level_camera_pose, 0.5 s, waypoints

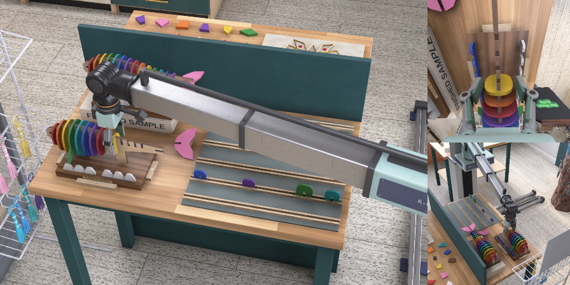R -325 1287 1314, -1 100 -1, -25 -1 -97, 64. Base. Camera 1384, -3 70 71, 100 4 0
R419822578499600499475499403064 B500500500

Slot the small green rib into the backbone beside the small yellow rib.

R430806575499600499497499400058
